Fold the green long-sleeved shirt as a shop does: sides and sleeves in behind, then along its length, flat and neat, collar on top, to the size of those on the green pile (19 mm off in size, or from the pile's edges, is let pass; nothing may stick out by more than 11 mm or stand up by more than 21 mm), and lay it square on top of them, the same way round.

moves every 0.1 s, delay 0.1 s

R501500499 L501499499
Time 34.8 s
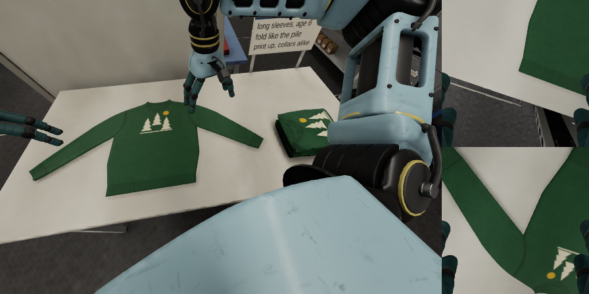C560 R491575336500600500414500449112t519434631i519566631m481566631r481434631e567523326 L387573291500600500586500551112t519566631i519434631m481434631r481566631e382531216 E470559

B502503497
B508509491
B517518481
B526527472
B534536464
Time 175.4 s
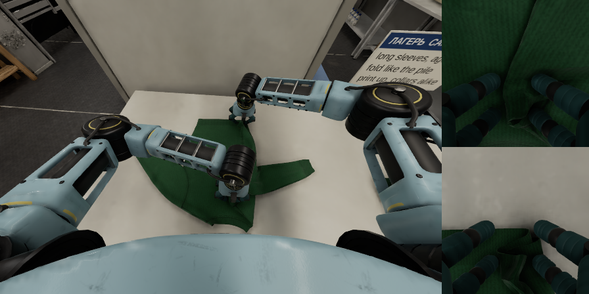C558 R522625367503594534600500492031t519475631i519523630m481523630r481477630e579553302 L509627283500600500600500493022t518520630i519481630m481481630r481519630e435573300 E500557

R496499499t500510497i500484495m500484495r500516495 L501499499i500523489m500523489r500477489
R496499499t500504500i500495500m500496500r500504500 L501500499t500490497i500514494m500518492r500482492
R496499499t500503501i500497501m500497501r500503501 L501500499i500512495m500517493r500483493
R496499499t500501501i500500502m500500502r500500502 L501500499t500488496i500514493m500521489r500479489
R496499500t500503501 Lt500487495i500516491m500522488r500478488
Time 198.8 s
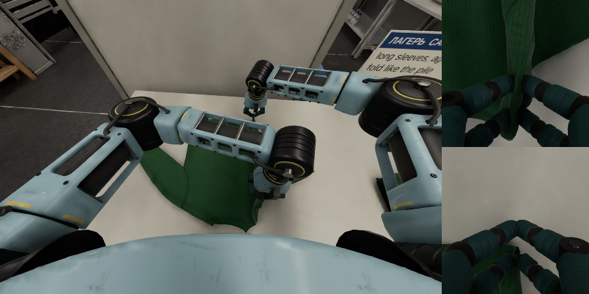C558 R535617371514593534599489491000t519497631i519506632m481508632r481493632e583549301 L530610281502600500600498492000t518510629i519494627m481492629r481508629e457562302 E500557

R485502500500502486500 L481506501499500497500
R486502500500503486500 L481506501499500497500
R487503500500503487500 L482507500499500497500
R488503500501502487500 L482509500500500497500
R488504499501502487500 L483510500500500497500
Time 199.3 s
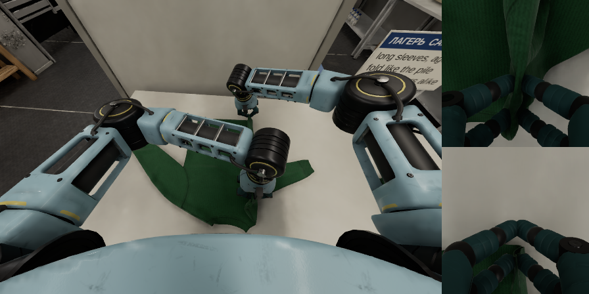C558 R530618371532589533595471487000t519497631i519506632m481508632r481493632e570550304 L523612282506600499600493493000t518510629i519494627m481492629r481509629e447564303 E500557

R489505499501502487500m500461471 L483512500500500496500
R490506499500502487500r500538472 L483513500500500496500
R490506500500502488500 L485513500499500496500
R491505500500502489500 L486513500500500496500
R492505500500502490500 L489513500499500496500
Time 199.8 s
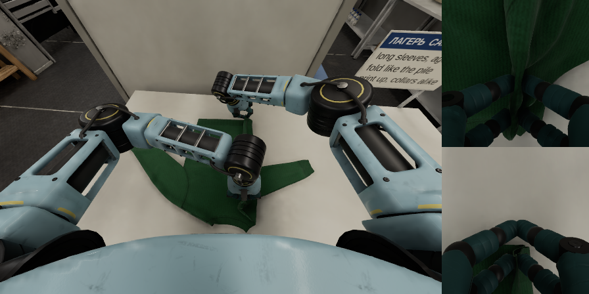C558 R526621372547582532588456485000t519497631i519506632m481508632r481493632e557552305 L517617282512599499599488492000t518510629i519494627m481492629r481509629e438566302 E500557

R493505499500502491500 L490513500500500495500
R493505499500501492500 L492514500499500495500
R494505499500501493500 L492514500500500495500
R495505498500501494500 L494512499500500496500
R496504499500501495500 L496510499500500496500
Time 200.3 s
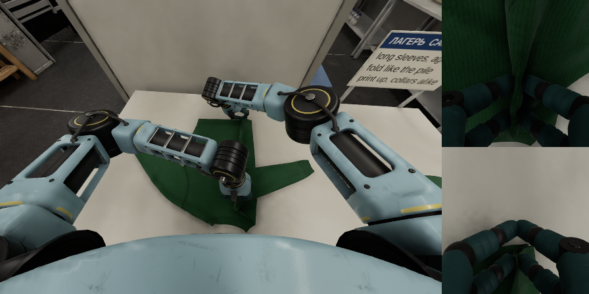C558 R524623372557576531582446483000t519497631i519506632m481508632r481493632e545557303 L513623282518598499598482492000t518510629i519494627m481492629r481509629e430570301 E500557

L497506499
hold
hold
hold
hold
hold
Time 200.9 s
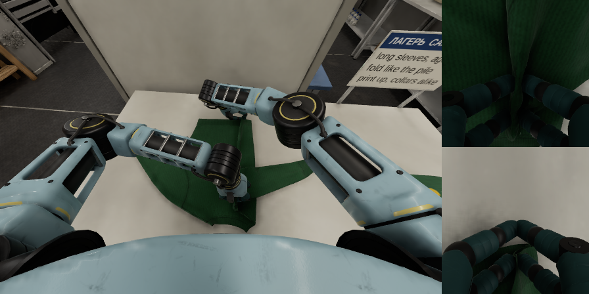C558 R523624372560574530580443483000t519497631i519506632m481508632r481493632e540559302 L513625282521598498598479492000t518510629i519494627m481492629r481509629e427571300 E500557

hold
R502499498
hold
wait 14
R498501499 L500502499
R496502498 L499503499
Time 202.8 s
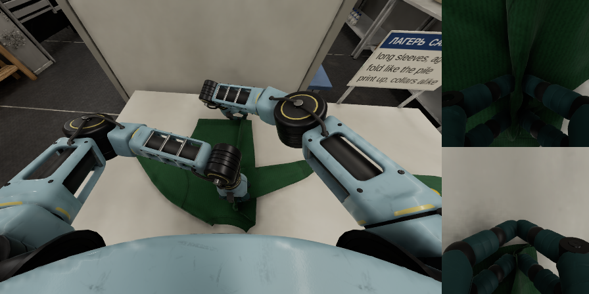C558 R523624372560574530580443483000t519497631i519506632m481508632r481493632e541559302 L513625282521598498598479492000t518510629i519494627m481492629r481509629e427571300 E500557

R494503498 L498504499
R493502498t500523485i500465475m500464474r500535475 L498504500
R494501499t500523486i500465476m500464475r500535476
R495500499t500523485i500464474m500463473r500536474
R496499499t500517490i500472482m500470481r500528482
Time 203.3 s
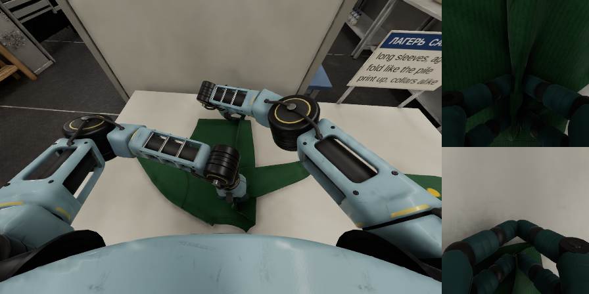C558 R521625372560574530580443482000t519497631i519506632m481508632r481493632e538561301 L512626283521598498598479493000t518510629i519494627m481492629r481509629e426572299 E500557

R497498499t500504497i500489494m500487493r500512494 L500500499
R498498499t500491500i500505499m500503498r500496499
R498498499t500494500i500504499m500502498r500497499
R498498499t500490500i500509500m500508499r500490499
Rt500495500i500506500m500506499r500493499
